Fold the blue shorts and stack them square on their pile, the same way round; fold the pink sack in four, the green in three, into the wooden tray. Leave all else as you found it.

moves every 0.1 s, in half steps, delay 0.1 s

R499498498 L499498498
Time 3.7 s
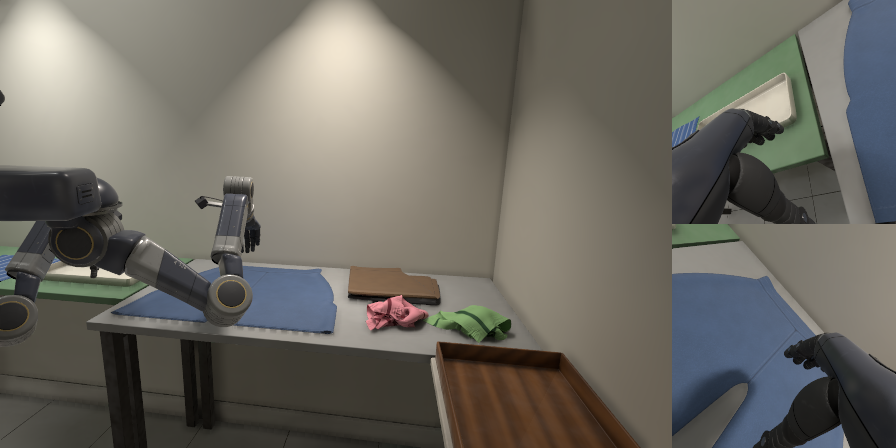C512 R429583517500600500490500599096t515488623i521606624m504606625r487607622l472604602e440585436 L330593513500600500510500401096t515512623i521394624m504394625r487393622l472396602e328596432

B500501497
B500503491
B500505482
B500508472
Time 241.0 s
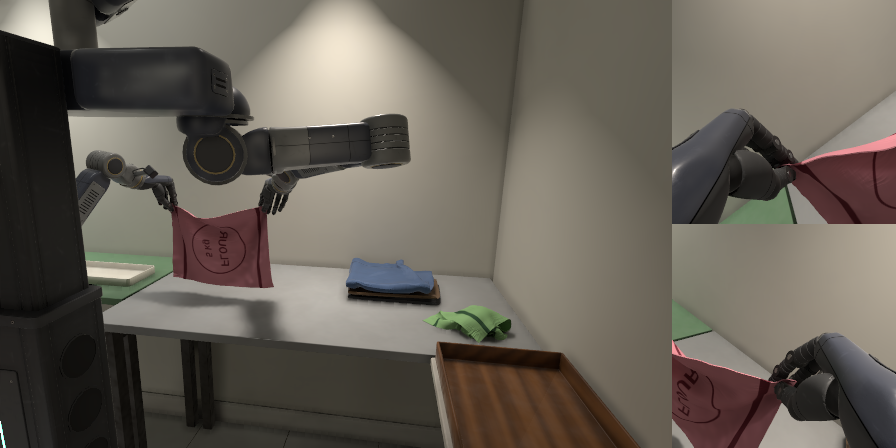C512 R446553523467589531485463592000t517552620i526556625m504551624r487550622l472552609e519502427 L373553535519590538471542414000t514458624i522451625m506452626r487453622l472451609e327578454

R503532508 L498534507494500502500
R501532509497500500500 L496532508496500501500e499504486
R504530512 L497528512
R505526516 L499528518
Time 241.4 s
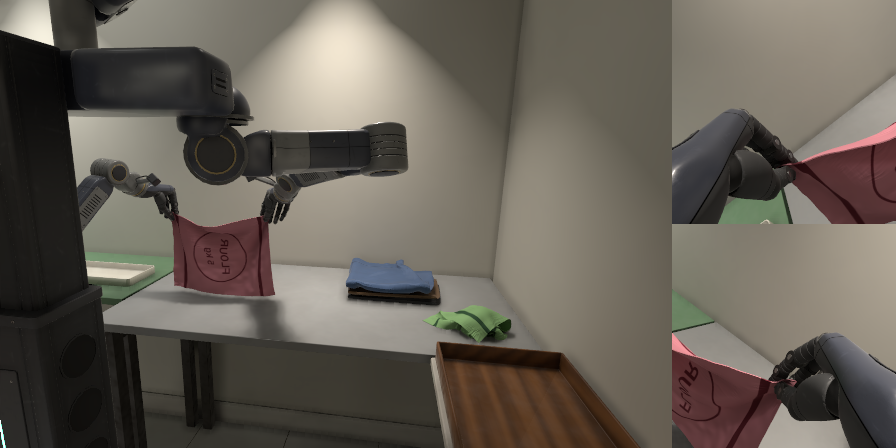C512 R448561526468590528485466593000t517552620i526556625m504551624r487550622l472552609e519506430 L373561538517592534470538412000t514457624i522450625m506452626r487453622l472451609e327579451

R505524524 L501526524
R506526528 L501524529
R504524529 L504524529
R503522528 L503524528
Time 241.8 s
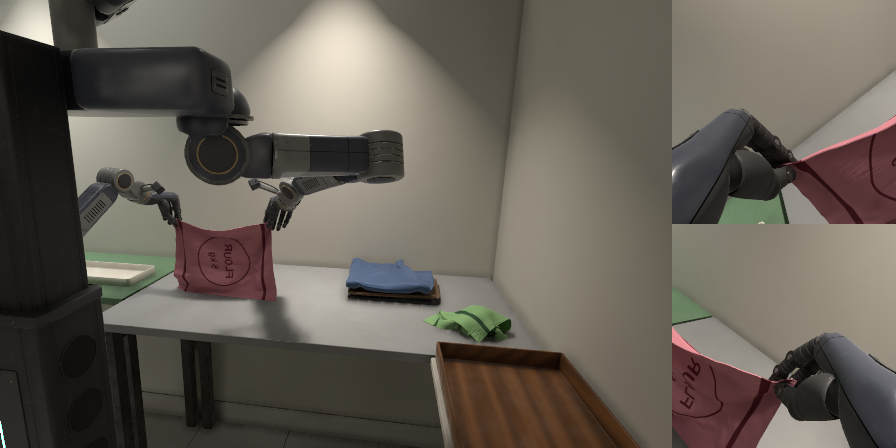C512 R449566531468590528485466593000t517552620i526556625m504551624r487550622l472552609e518509435 L373566543517592534470538412000t514457624i522450625m506452626r487453622l472451609e327579451

R503524525 L502524526
R503524525 L503522525
R503522525 L503522525
R504522526 L503522528
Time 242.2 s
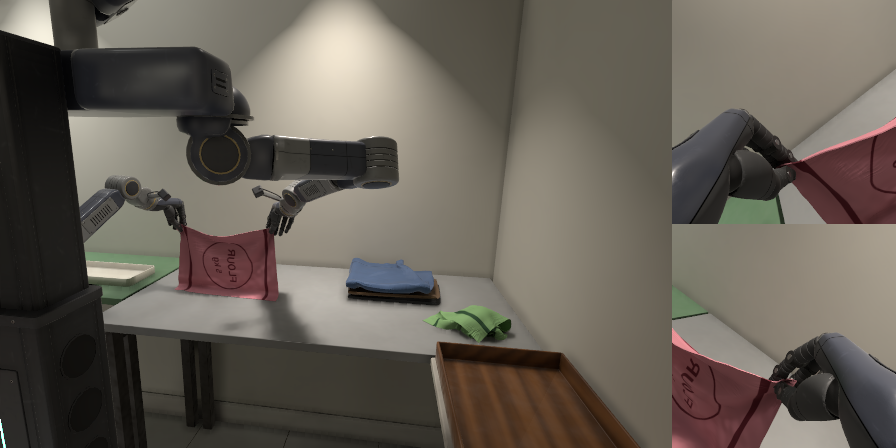C512 R450572538468590528485466593000t517552620i526556625m504551624r487550622l472552609e516512440 L374572549517592534470538412000t514457624i522450625m506452626r487453622l472451609e327579452

R503522528 L503522528
R503522528 L503522528
R504520526 L503522528
R503522525 L503522525
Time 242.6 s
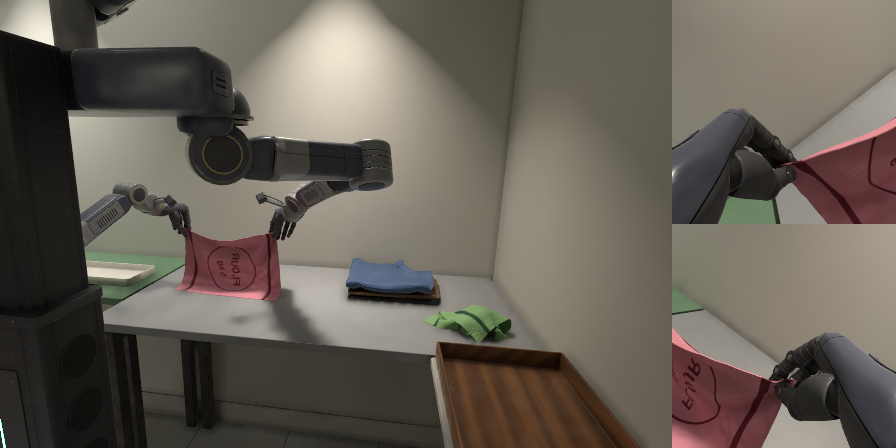C512 R451577544468590528485466593000t517552620i526556625m504551624r487550622l472552609e514513446 L375577556517592534470538412000t514457624i522450625m506452626r487453622l472451609e327578456

R504522526 L503522525
R503522528 L504524526
R503522528 L503522528
R503522525 L502522526
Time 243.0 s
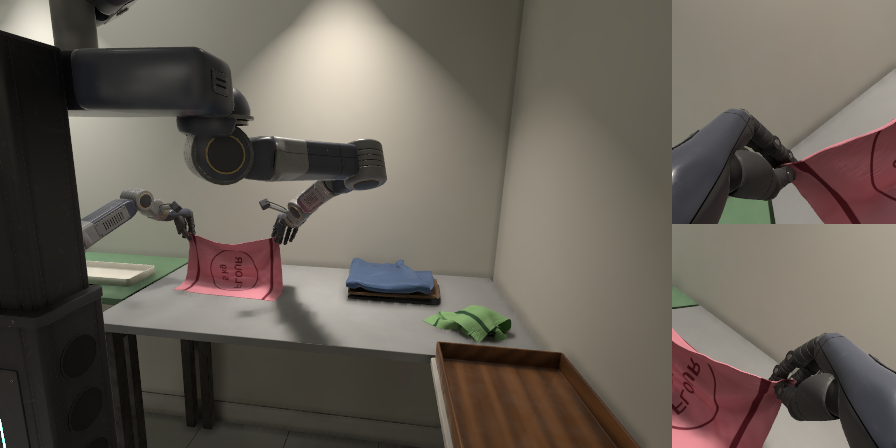C512 R451582550468590528485466593000t517552620i526556625m504551624r487550622l472552609e511513453 L376582562517592534470538412000t514457624i522450625m506452626r487453622l472451609e326576459

R504522526 L503522525
R503522525 L503522525
R502518523 L504520522
R503514518 L503516518
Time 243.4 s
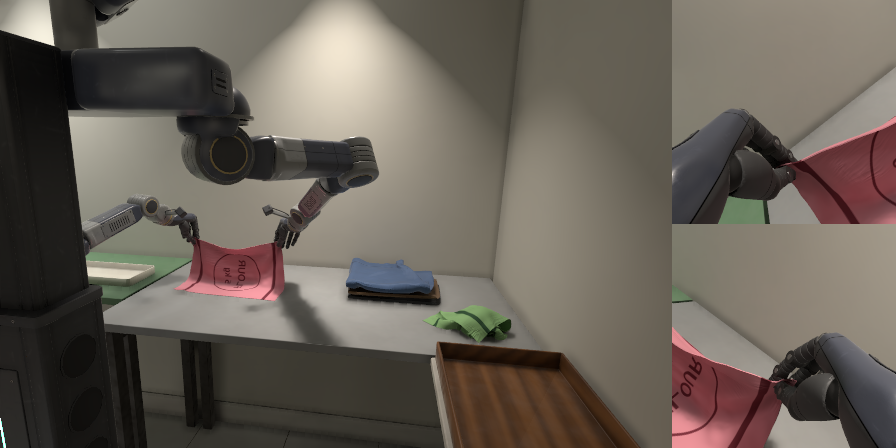C512 R452587556468590528485466593000t517552620i526556625m504551624r487550622l472552609e506511460 L377587568517592534470538412000t514457624i522450625m506452626r487453622l472451609e326575462

R501510512 L501510512e493492515
R500508507 L499506508
R500504503
L500498500
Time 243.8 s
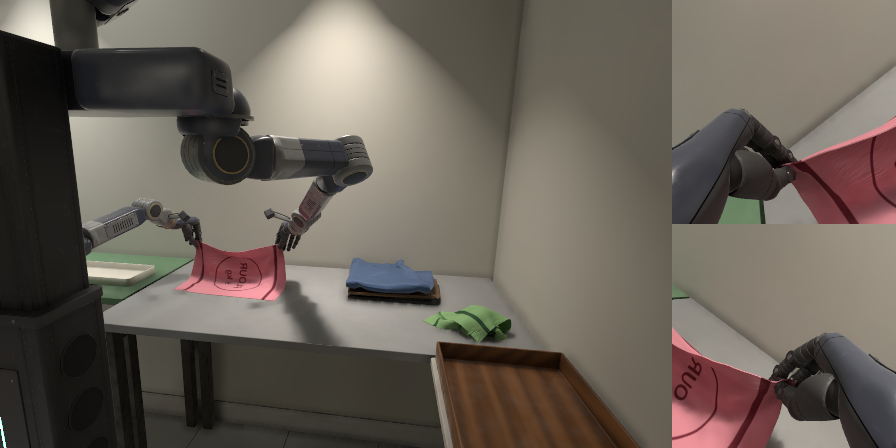C512 R453590560468590528485466593000t517552620i526556625m504551624r487550622l472552609e504511463 L377590571518592534470538412000t514457624i522450625m506452626r487453622l472451609e325574464

hold
hold
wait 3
R495498496
hold
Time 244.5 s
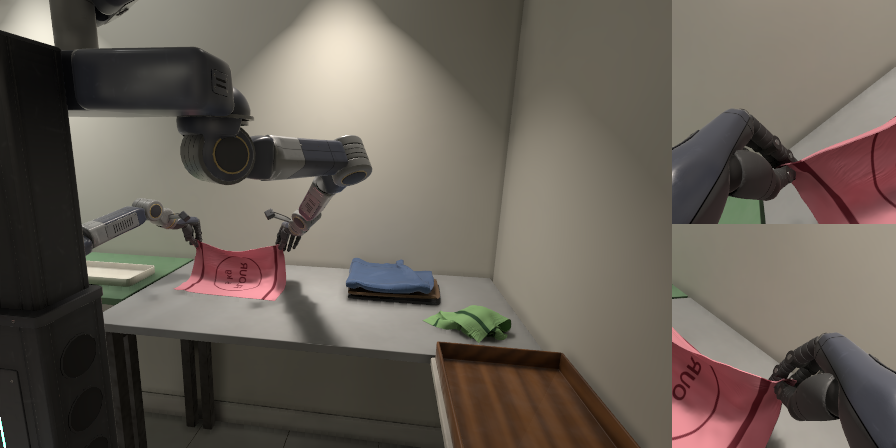C512 R453590560468590528485466593000t517552620i526556625m504551624r487550622l472552609e504512463 L377590571518592534470538413000t514457624i522450625m506452626r487453622l472451609e325574464

hold
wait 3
R498502494 L498502494
R498504487503498500500 L497504490
R496508481504498499500 L495506484502500499500
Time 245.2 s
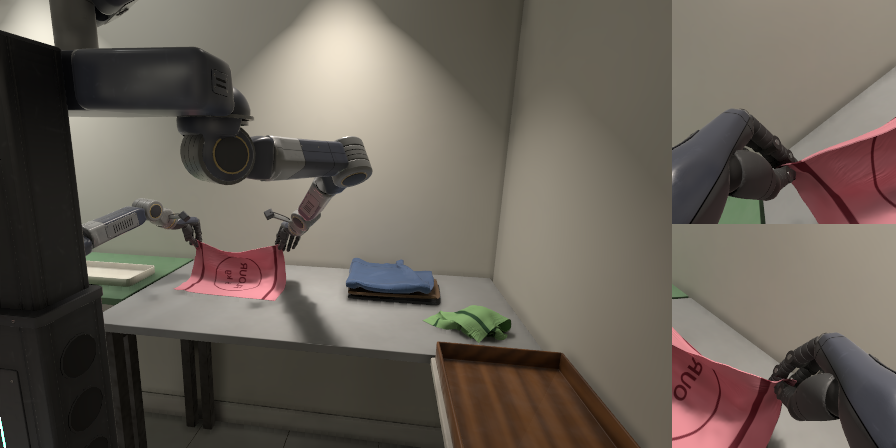C512 R452590559468590528485466593000t517552620i526556625m504551624r487550622l472552609e505513461 L377590571518592534470538412000t514457624i522450625m506452626r487453622l472451609e325574463

R495510476504498499500 L495510479504500499500
R493512470507498500500 L494514475504500499500
R494514468509496499500 L493516473504500499500
R492518466507496500500 L493518473506502498500
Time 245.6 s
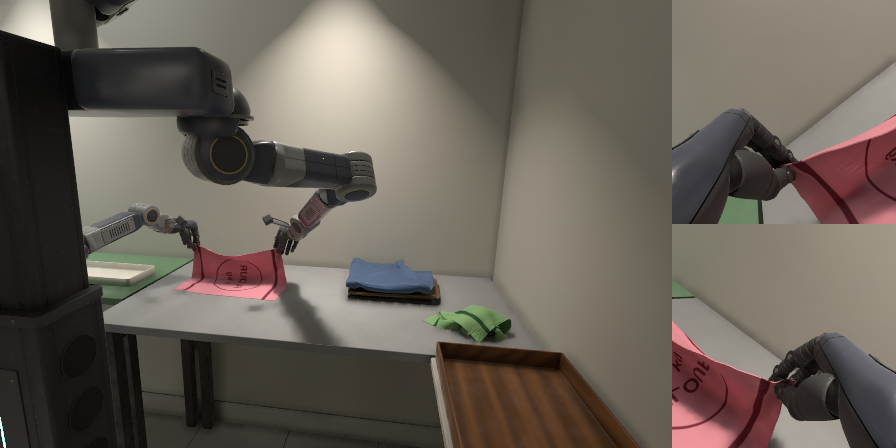C512 R452593554468589532483462591000t517552620i526556625m504551624r487550622l472552609e509525452 L376593567518591537471541414000t514457624i522450625m506452626r487453622l472451609e327577456

R491518467507496500500 L493520473506502498500
R492518469509498499500 L493520473505500496500
R492520469509498499500 L493520473505500496500
R493520470507496500500 L493520473506502498500
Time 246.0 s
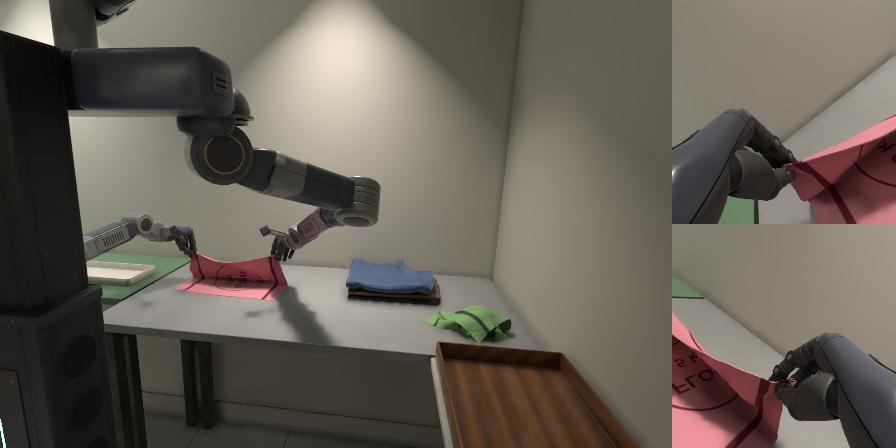C512 R450597547468587536481456588000t517552620i526556625m504551624r487550622l472552609e509537442 L375597561520589541471545416000t514458624i522451625m506452626r487453622l472451609e329580446

R493520470506496498500 L494522472506502498500
R493522470508498497500 L496522474506500498500
R493522470509498499500 L494524475506500498500
R493522470507496500500 L493524473508502497500
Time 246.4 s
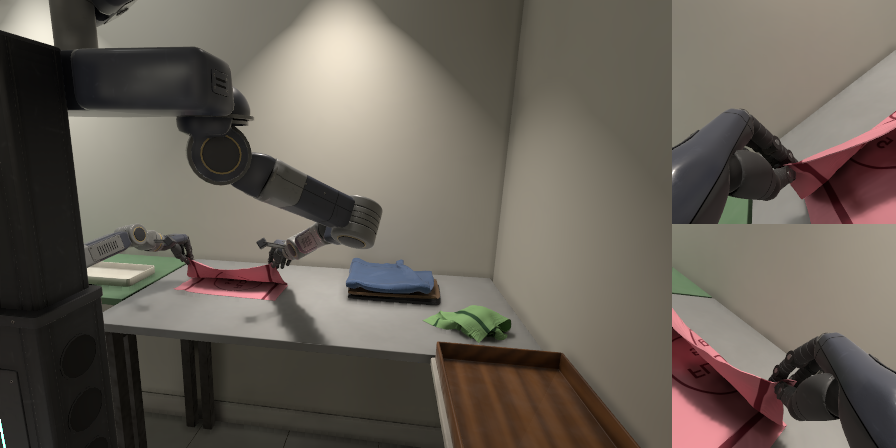C512 R449602541468586541478452585000t517552620i526556625m504551624r487550622l472552609e508545434 L374602556522587545470549418000t514458624i522451625m506452626r487453622l472451609e334582437

R493524470507496500500 L493524473508502497500
R494524472509496499500 L494524475508500497500
R496524474509498499500 L495526476508500497500
R496526474507498500500 L495528476508500497500
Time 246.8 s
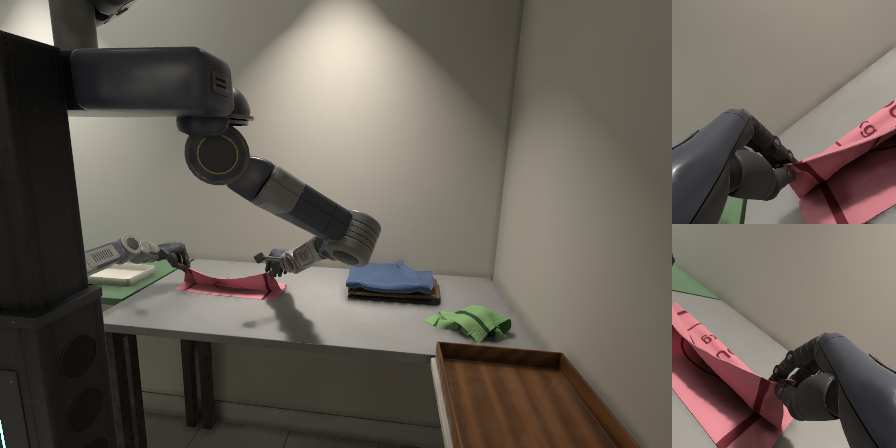C512 R448608535468583546476446581000t517552620i526556625m504551624r487550622l472552609e506550428 L373608550524583550471555422000t514458624i522451625m506452626r487453622l472451609e341582428

R493526473507496500500 L495526476508502497500
R493522478506498498500 L495522479506502498500
R497520482506498498500 L494520482506500498500
R497514485504498499500 L495514486506500498500
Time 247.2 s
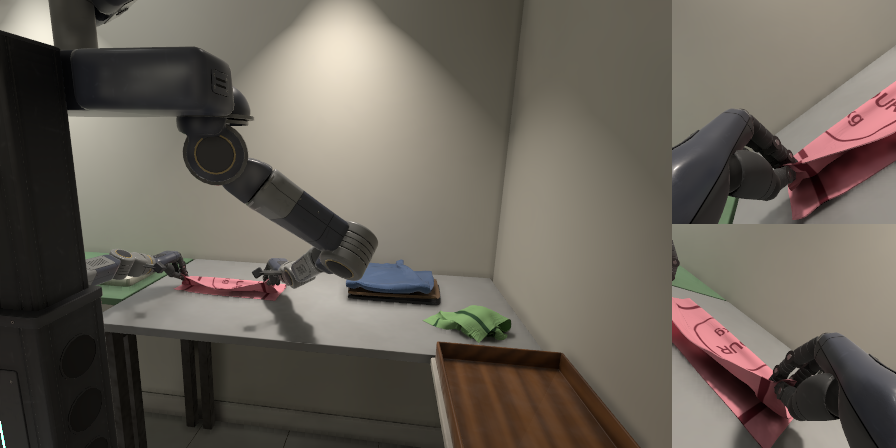C512 R447613531467581549474443578000t517552620i526556625m504551624r487550622l472552609e503554423 L373613546526580553472559425000t514458624i522451625m506452626r487453622l472451609e346582423

R497508490 L497510490504500499500
R498504494502500499500
hold
hold
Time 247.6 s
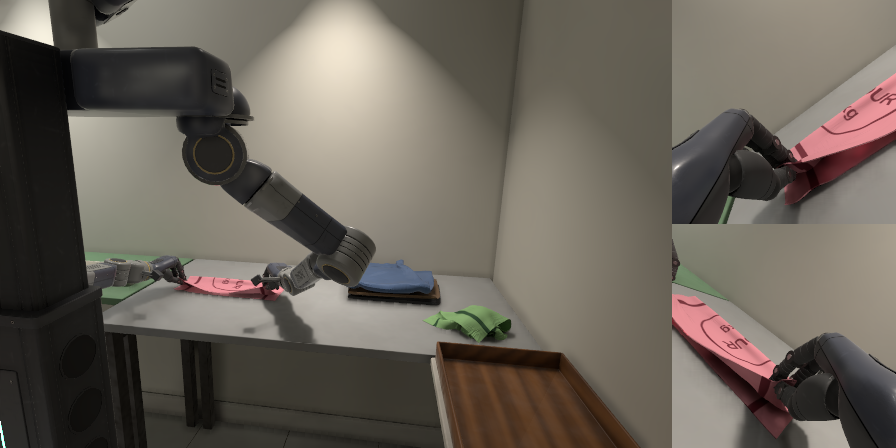C512 R447615529468580550473441576000t517552620i526556625m504551624r487550622l472552609e503555422 L372615545526579556472561426000t514458624i522451625m506452626r487453622l472451609e348581422

hold
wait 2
R500498500
hold
hold
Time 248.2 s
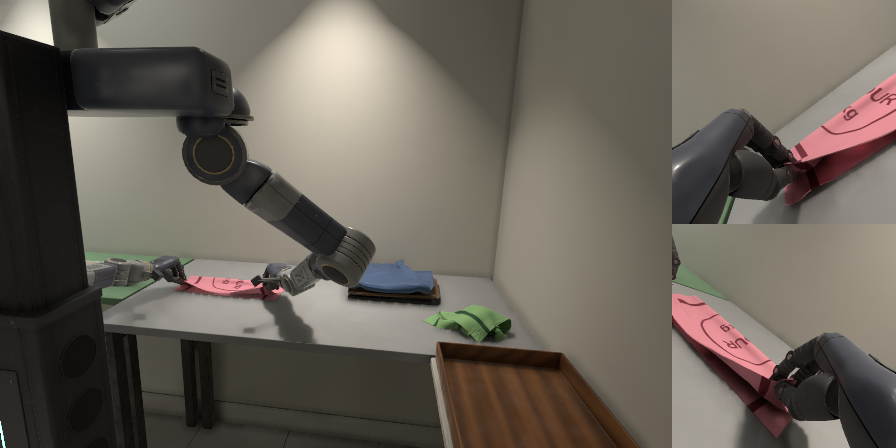C512 R447615529468580550473441577000t517552620i526556625m504551624r487550622l472552609e503555422 L372614545526579555472561426000t514458624i522451625m506452626r487453622l472451609e348581422

hold
R500500500 L498500501
R498500501 L498502501
R500500503 L500504503
R500502503 L499504506
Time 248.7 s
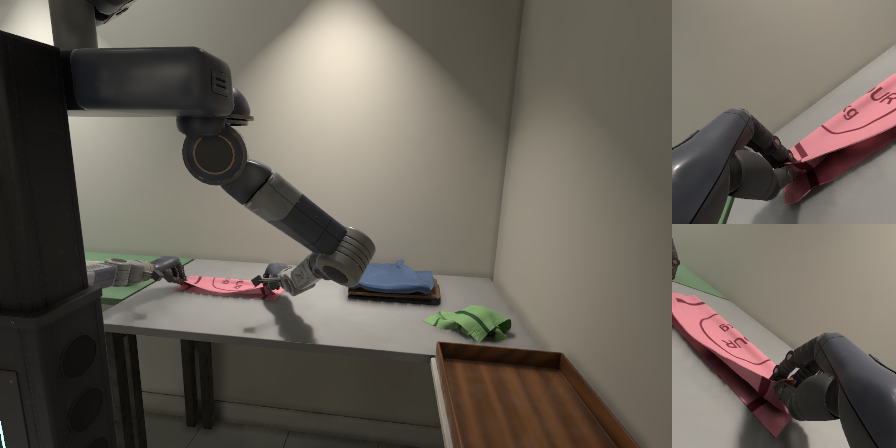C512 R447615530468580550473441577000t517552620i526556625m504551624r487550622l472552609e503555423 L372615546526579555472561426000t514458624i522451625m506452626r487453622l472451609e347581422

R501504504 L498504507
R500504507 L499504508
R500504507 L500504507502502499500
R501502504 L501504504
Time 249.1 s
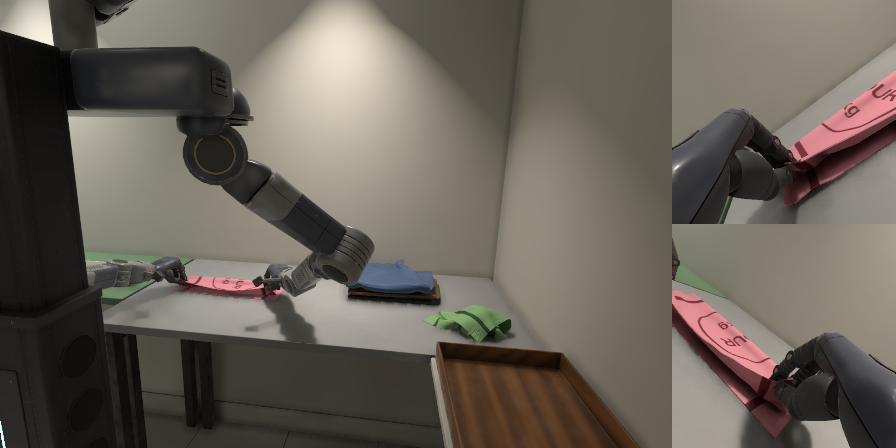C512 R448616532468580550473441577000t517552620i526556625m504551624r487550622l472552609e502555425 L372616548527579556472562427000t514458624i522451625m506452626r487453622l472451609e345582425

R500502503 L500502503
L500500503
R500500500
hold
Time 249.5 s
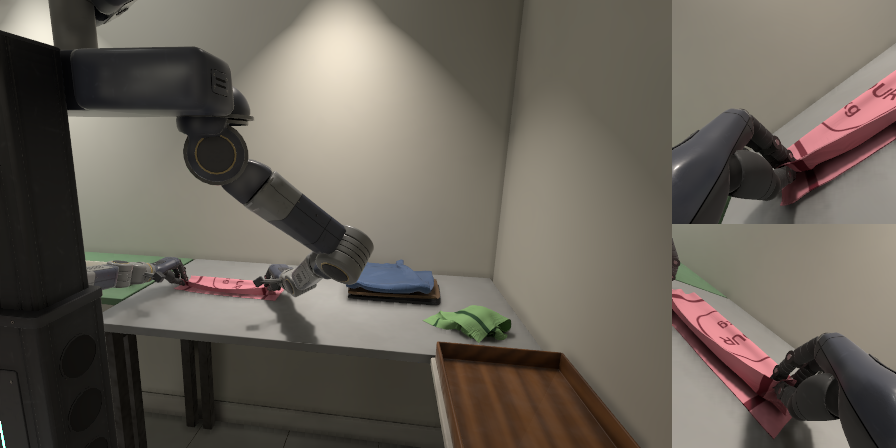C512 R448617532468580550473441577000t517552620i526556625m504551624r487550622l472552609e502555426 L373617548527579556472562427000t514458624i522451625m506452626r487453622l472451609e343582426

hold
hold
R500494503 L500494503
R500488507498502501500 L500488507498500501500
R501484514497502500500 L502482513496500501500
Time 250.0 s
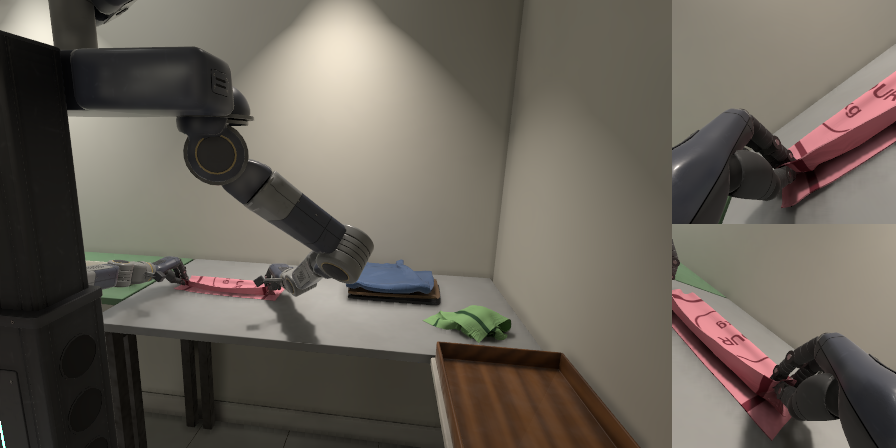C512 R448615533468580550474442577000t517552620i526556625m504551624r487550622l472552609e503555426 L373616549527579555471561426000t514458624i522451625m506452626r487453622l472451609e342582427

R503480520496500501500 L504480519496498501500
R504472526494500499500 L504474526494500502500
R507470530493502500500 L506470528492500503500
R505468531493504500500 L504468529494498502500
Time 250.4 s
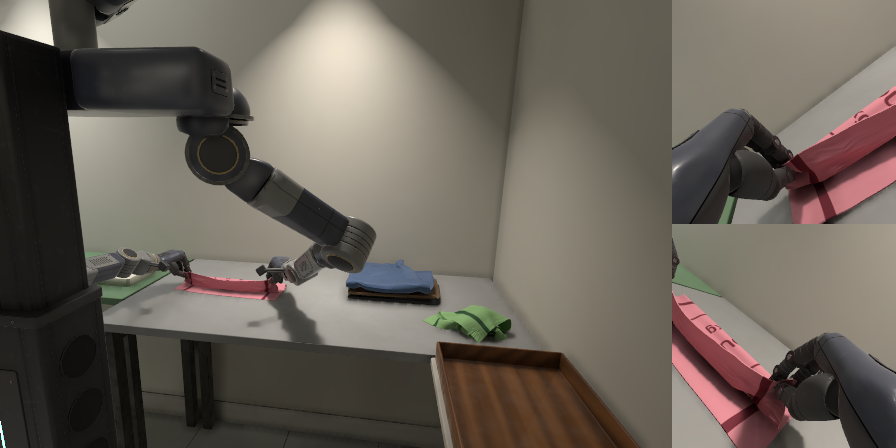C512 R449610539468583546474445580000t517552620i526556625m504551624r487550622l472552609e505550432 L374611555525582551470557423000t514458624i522451625m506452626r487453622l472451609e336582433

R504466529493502500500 L505466531494500502500
R504464529493502500500 L504466532494500502500
R504466532493502500500 L504466532494498502500
R504468532493502500500 L504466529491498501500
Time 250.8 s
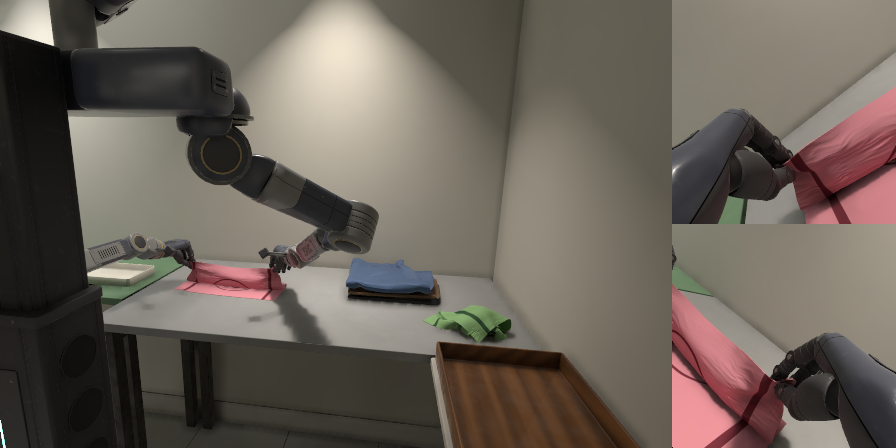C512 R451603547469586541476451584000t517552620i526556625m504551624r487550622l472552609e507542441 L375603563523585547470552420000t514458624i522451625m506452626r487453622l472451609e332581443

R505466531493502500500 L504466529491500501500
R504466529493504500500 L504466529494500502500
R504468529493504500500 L504466529494500502500e483484552
R503470525494502502500 L503470525494500502500
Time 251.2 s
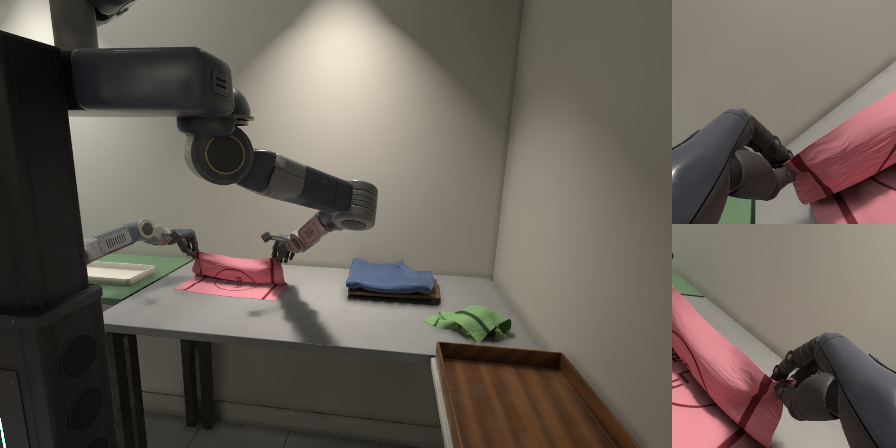C512 R452596554469588537478456587000t517553620i526556625m504551624r487550622l472552609e508531450 L376596570522588542469547417000t514458624i522451625m506452626r487453622l472451609e329578454

R503474520496502501500 L501476522494500502500
R501480514497502500500 L502482516
R501486509497502500500 L501486509498500501500
R501492504 L500492503
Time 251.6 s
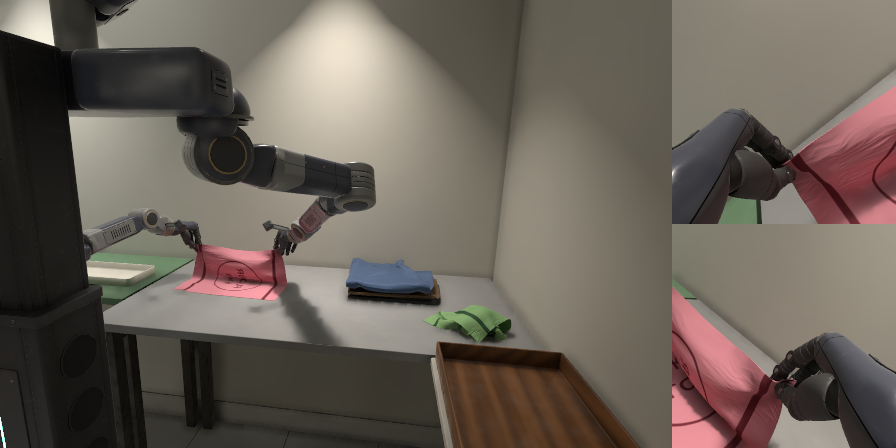C512 R452593557469589535479458588000t517553620i526556625m504551624r487550622l472552609e508524455 L377593573521589540468545416000t514458624i522451625m506452626r487453622l472451609e327576460

hold
hold
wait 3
R499500496
hold
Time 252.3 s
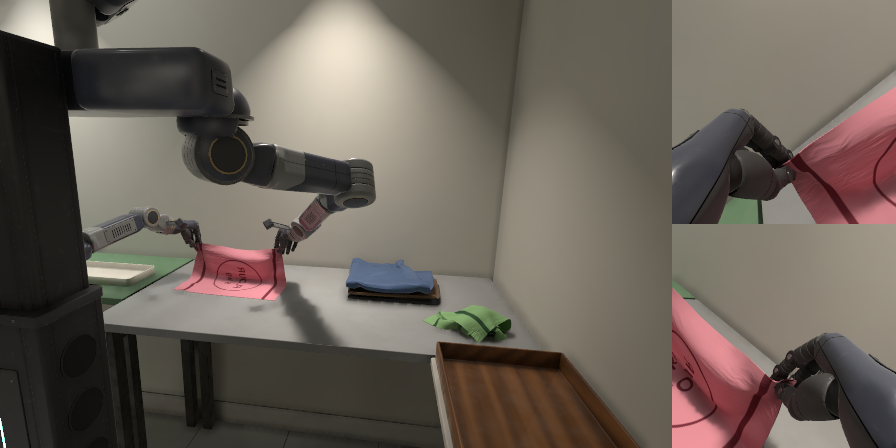C512 R452592557469589535479458588000t517553620i526556625m504551624r487550622l472552609e508523455 L377592573521589540468544416000t514458624i522451625m506452626r487453622l472451609e327576461

hold
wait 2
R498502494500498500500 L498502494
R497506490 L497506490502500499500
R497510485503500500500 L497510485
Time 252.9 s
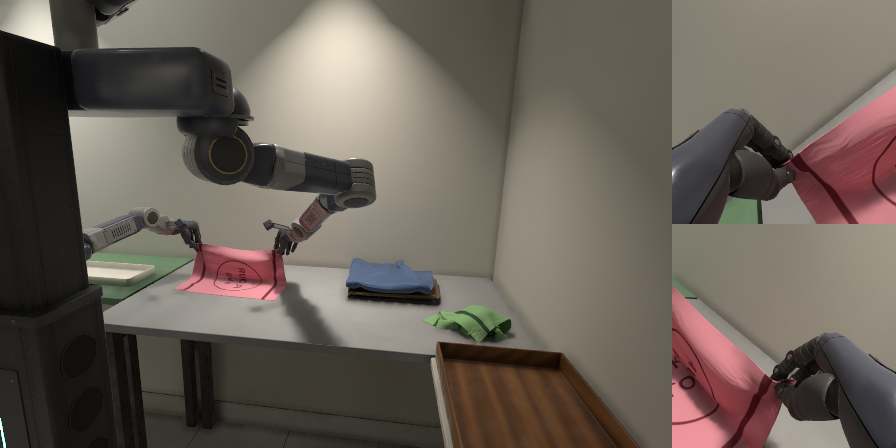C512 R452593556469589535479458588000t517553620i526556625m504551624r487550622l472552609e508524455 L377593572521589540468545416000t514458624i522451625m506452626r487453622l472451609e328576459

R494514482504498499500 L497514482504500499500
R493518478504498499500 L496518478506500498500
R494520475506498501500 L496520474506500498500
R494522472507498500500 L494522472505500496500
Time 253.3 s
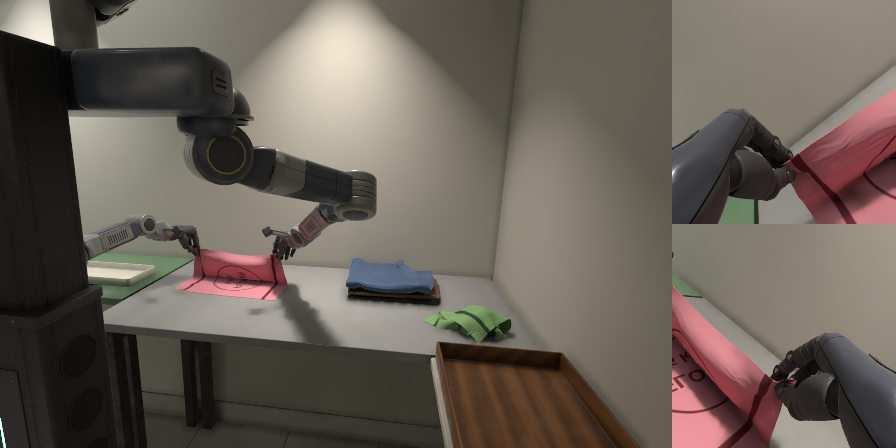C512 R451597552469587537478455586000t517553620i526556625m504551624r487550622l472552609e508532449 L376597568522587543469548418000t514458624i522451625m506452626r487453622l472451609e329579453

R496522474506498498500 L494524472505500496500
R496524474504498499500 L494524475504500499500
R493522473506498501500 L496524474504500499500
R493524473506498501500 L496524474506500498500
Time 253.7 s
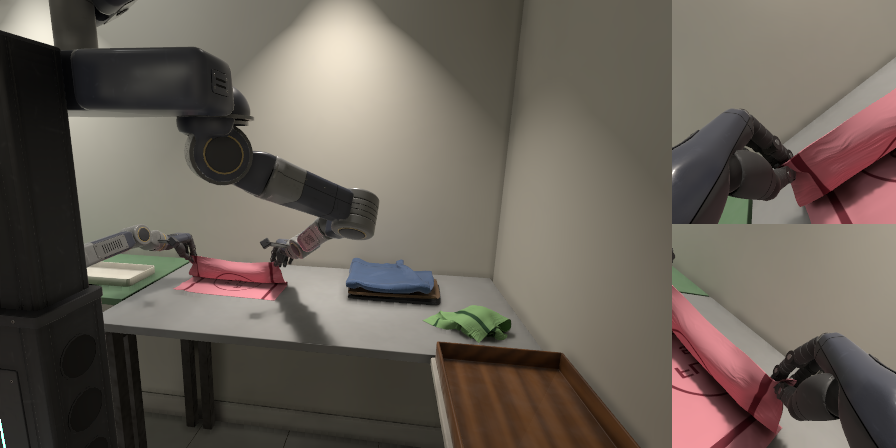C512 R450603546468586541476451584000t517552620i526556625m504551624r487550622l472552609e508540442 L375603562523585546470552420000t514458624i522451625m506452626r487453622l472451609e331581444

R496524474507498500500 L493524473506500498500
R496524474506498498500 L493524473505500496500
R496524474504498499500 L494524472505500496500
R494522472506498501500 L496526474506500498500
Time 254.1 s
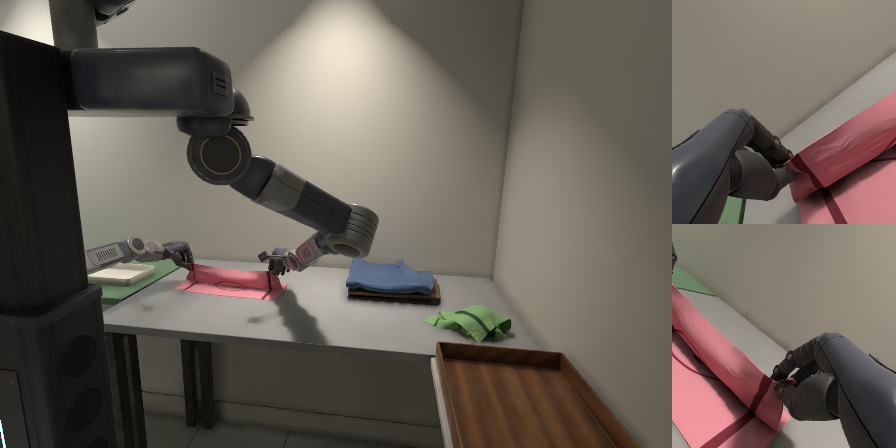C512 R450608541468584544475448581000t517552620i526556625m504551624r487550622l472552609e506547435 L374608557525583550471556422000t514458624i522451625m506452626r487453622l472451609e334582436

R496522474507498500500 L496526474506500498500
R494524475507498500500 L494524472
R496524474506498501500 L494522475504500499500
R495520476504498499500 L495520479506502498500
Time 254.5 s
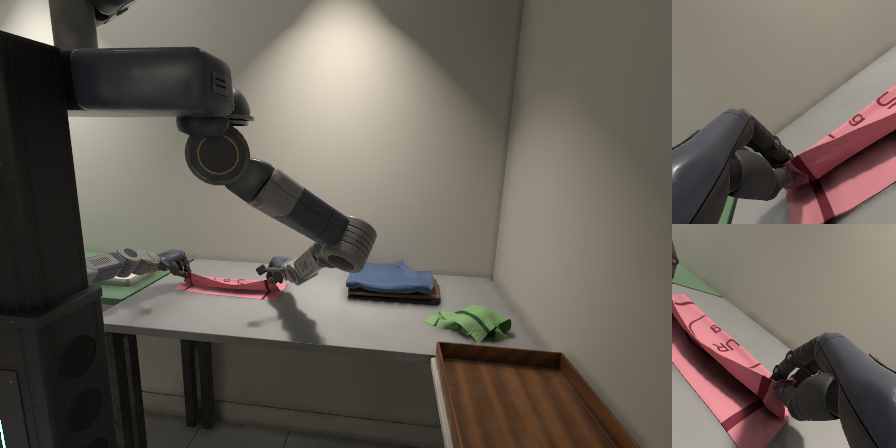C512 R449613535467582548474444578000t517552620i526556625m504551624r487550622l472552609e504552429 L374613551526581553472559424000t514458624i522451625m506452626r487453622l472451609e340582429

R496516481504498499500 L496518481
R497512485 L497514485503500498500
R497508490503500500500 L497508490
R498504494 L498504494
